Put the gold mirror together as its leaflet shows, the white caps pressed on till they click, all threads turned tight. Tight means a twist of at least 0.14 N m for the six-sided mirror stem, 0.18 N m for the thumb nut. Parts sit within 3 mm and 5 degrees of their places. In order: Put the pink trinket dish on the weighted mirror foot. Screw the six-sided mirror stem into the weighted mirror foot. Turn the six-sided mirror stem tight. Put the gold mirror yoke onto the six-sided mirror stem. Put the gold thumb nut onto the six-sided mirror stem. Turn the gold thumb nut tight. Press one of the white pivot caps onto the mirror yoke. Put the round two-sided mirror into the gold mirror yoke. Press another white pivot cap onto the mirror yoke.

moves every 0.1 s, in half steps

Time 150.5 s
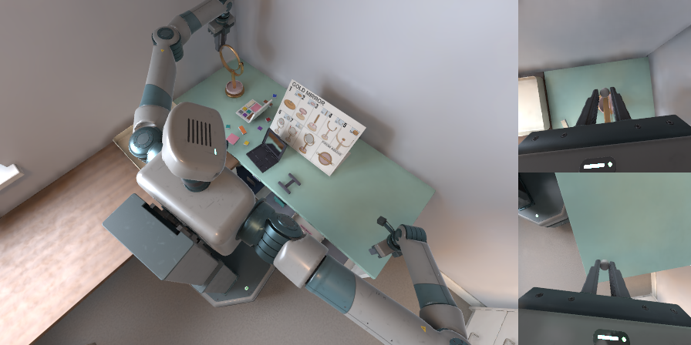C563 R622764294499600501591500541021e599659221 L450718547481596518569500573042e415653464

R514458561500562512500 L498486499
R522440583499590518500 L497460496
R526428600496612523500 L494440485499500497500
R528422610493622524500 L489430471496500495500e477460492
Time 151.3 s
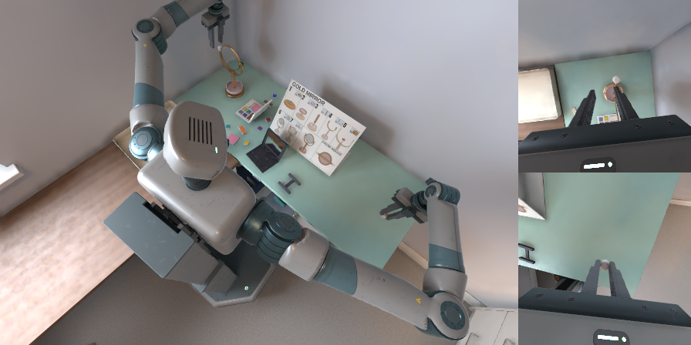C563 R631741327482598507566517426021e611675241 L448702533486598514568499573044e402644461

R510412604485626503500e533516592 L510500363489500491500
R509410599486626497500 L519510359491500492500
R504404592489624491500 L520514362491500492500
R499398584492620486500 L521516365491500492500
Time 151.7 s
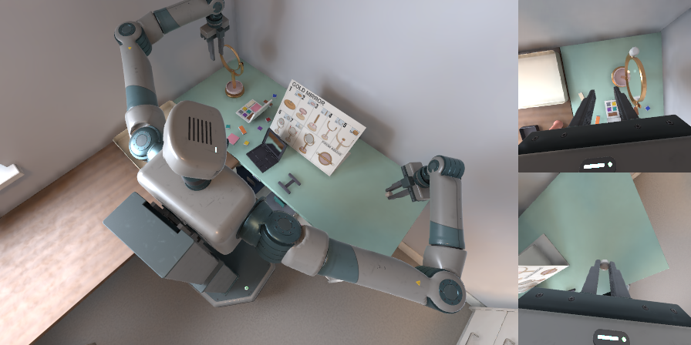C563 R632726344490599509501509400021e616676256 L451704511490599510568499573044e387645458

R495392578495618481500 L520516367491500492500e457508487
R495386575498618478500 L522516363491500492500e461506487
R494384572504618477500e518462595 L524516360491500492500e467506489
R494382572509618475500e515434591 L524516355489500491500e471510491
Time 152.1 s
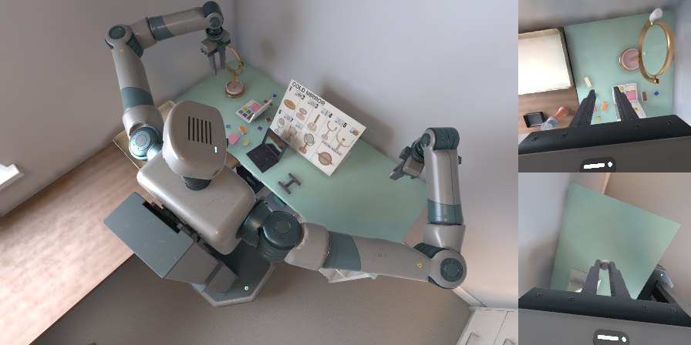C563 R632708356508599509440512421021e620673270 L454706489494600507568499573044e379646456

R493392565511608476500e510416579 L526516356489500491500e479508493
R494412552513584482500e505420560 L526514361489500491500e487506495
R496440532510556487500e501442539 L526510377489500491500e497502498
R498468515507530492500e500468521 L523506405
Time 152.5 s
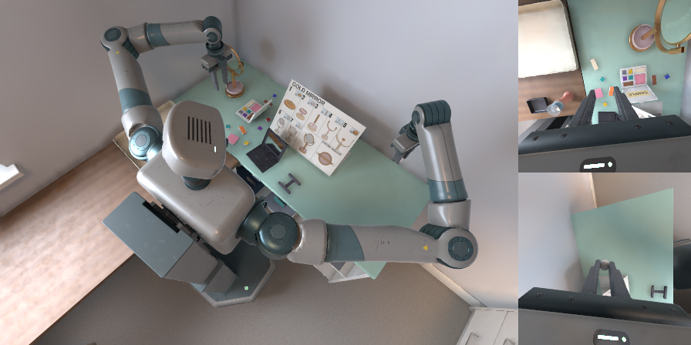C563 R631694365522597507413523456021e621661280 L458709468498600502568500573044e375647454

L518502435493500496500
L512500463495500497500
hold
hold
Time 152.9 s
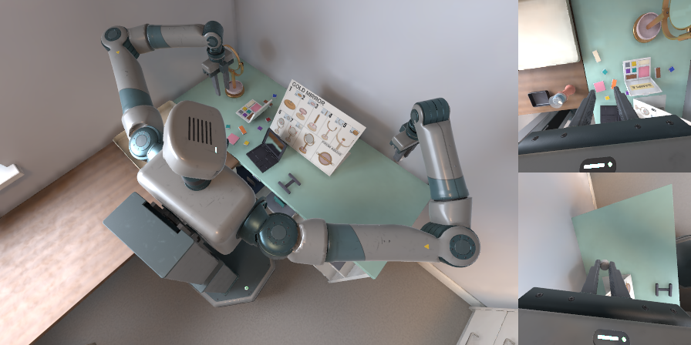C563 R631694365523597507412524459021e621659281 L460709462499600499568501573044e376647454

hold
hold
hold
B500500504
B500500511
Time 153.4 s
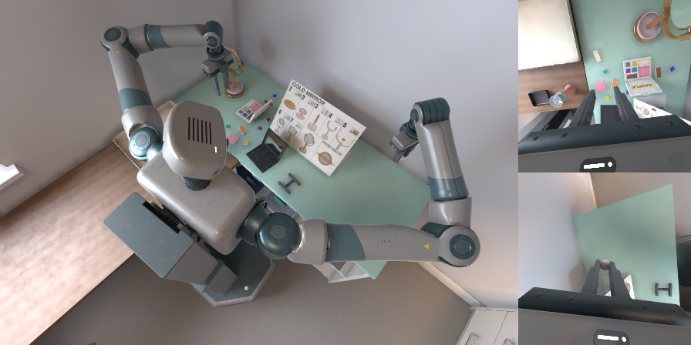C563 R631693366523597508412524459021e621659282 L460709461500600499568501573044e375647454

B500500520
B500500529
B500499537
B500499544
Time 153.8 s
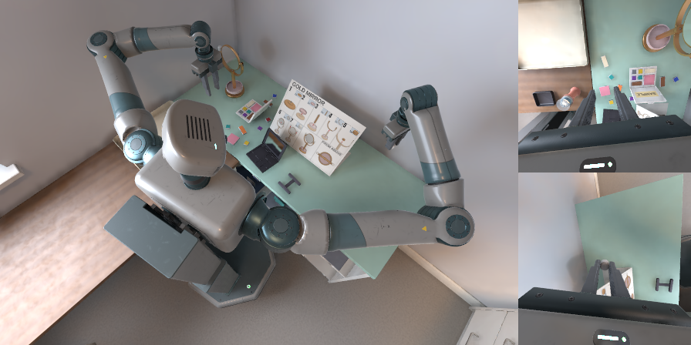C563 R626693381523597509416524451021e623659296 L447709461500600499562501579044e363647447

B499499551
B499499558
B500499564
B500500569
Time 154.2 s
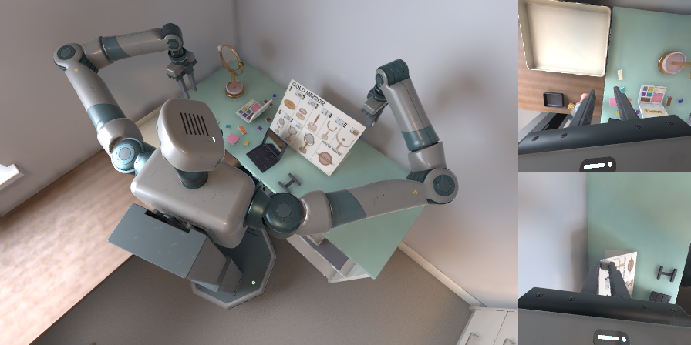C563 R610693409521597513426524437021e622659325 L420709457500600499547501588044e340647428

R498498499 B500500574
B499499577
B499499579
B500499580
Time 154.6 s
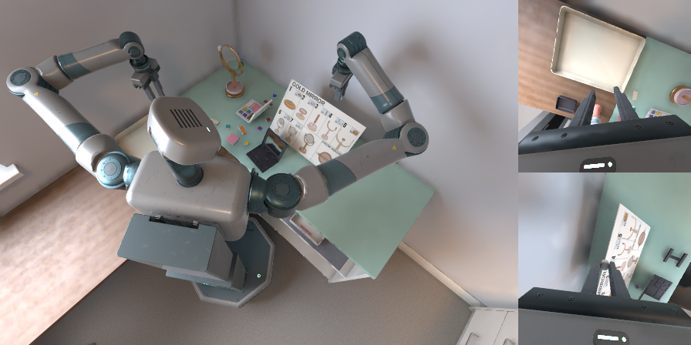C563 R582694442517597517442524422021e614659363 L386709444500600499525501597044e315647397

B500499581
B499499580
B499499579
B500499576
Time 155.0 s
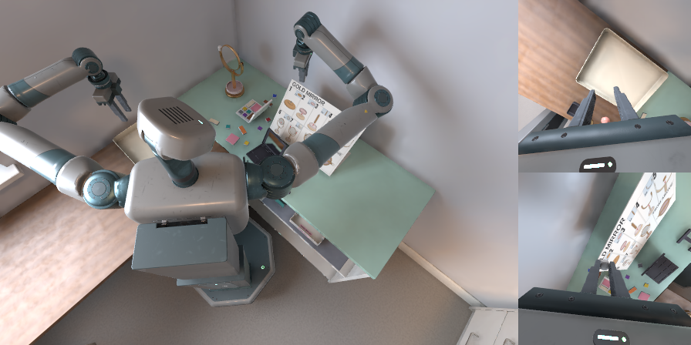C563 R546694469512597521463524410021e595659400 L355709423501600499501501600044e298647360

B500499573
B499499569
B499499564
B500499557
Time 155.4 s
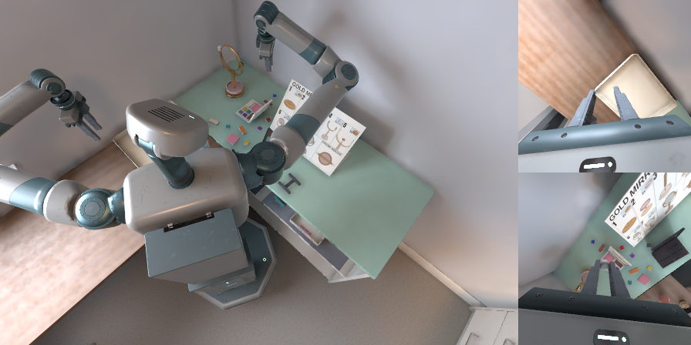C563 R510693484508597523483524404021e573659427 L333709398501600499479501598044e291647325

L501498498 B500499551
B500499544
B500500536
B500500528
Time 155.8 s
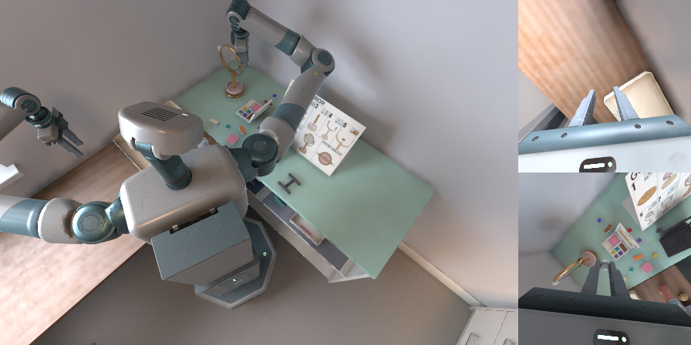C563 R485693489504597524497524403021e555659442 L322709381501600499466501594044e290647302

B500500519
B500500510
hold
hold
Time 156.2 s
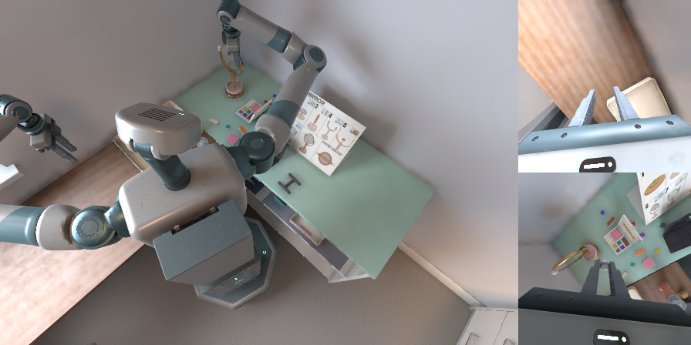C563 R478693490503597524500524403021e550659446 L319709375501600499462501593044e290647296

hold
hold
hold
R500502512496508503500e491492504
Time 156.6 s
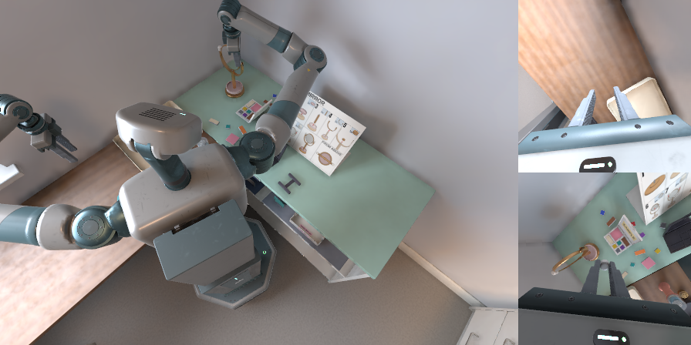C563 R478693490503597524500524403021e550659446 L319709375501600499463501593044e290647296

R501506531493518505500e488484505
R504514562486534508500
R505522590480550512500
R505528609475560511500
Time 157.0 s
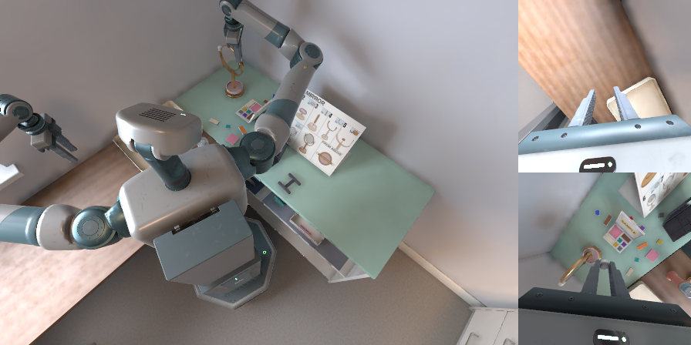C563 R479696501502599514479514403021e546657447 L319709375501600499463501593044e290647296

R504534615476562510500
R504540599480556507500
R504546574485544503500
R505544544492528502500
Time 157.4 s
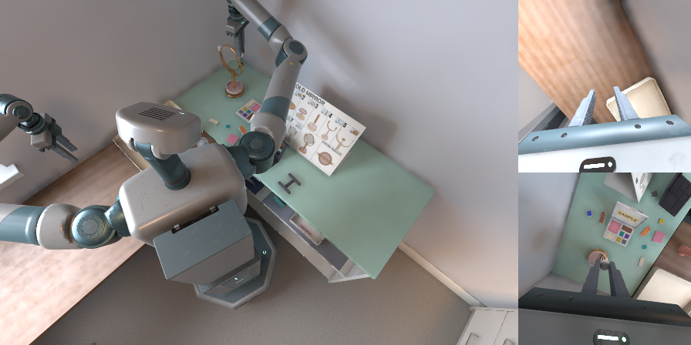C563 R479703517500600500451501413021e533658453 L319709376501600499463501593044e290647296

R504536521
R503522506
hold
R501504498
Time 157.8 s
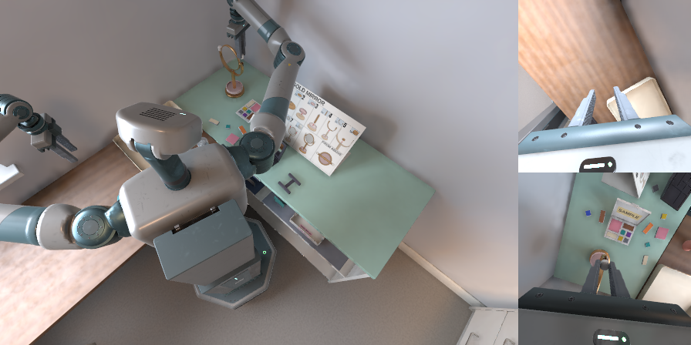C563 R480707519500600500448500415021e531660453 L319709376501600499463501593044e290647296

hold
hold
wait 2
R499502497
R499506497
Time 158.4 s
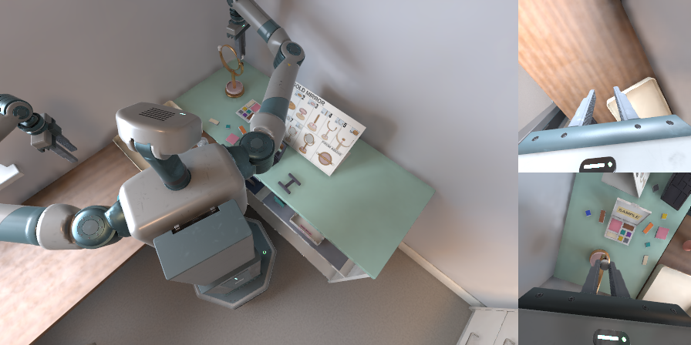C563 R480707519500600500448500415021e531661453 L319709376501600499463501593044e290647296

R499510497
R501510498
R501512498
R501512498
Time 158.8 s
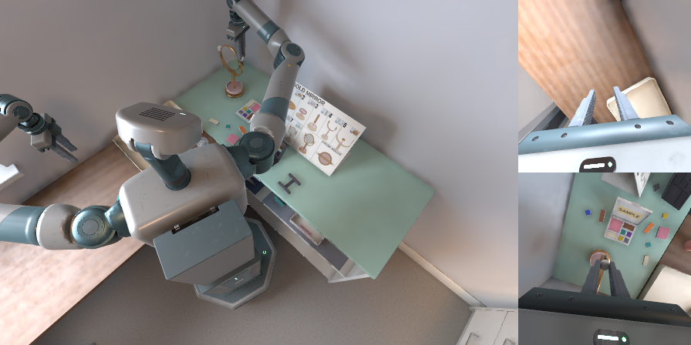C563 R479709519500600500448500415021e531662453 L319709376501600499463501593044e290647296

R501512498
R501512498
R502512497e495500502 Le500500504
R502512497
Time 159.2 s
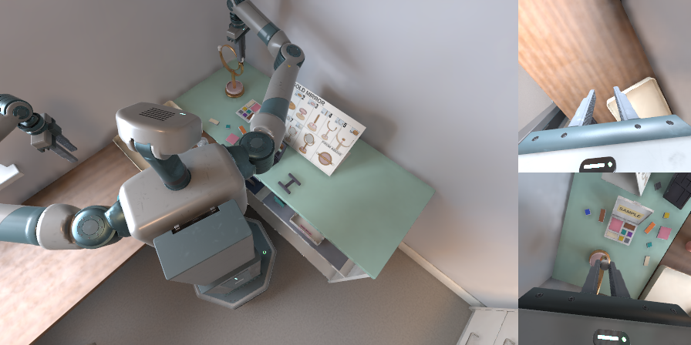C563 R479712519500600500448500415021e531663453 L319709376501600499463501593044e290647296

R501510498
R499510497
R499512497
R499512497
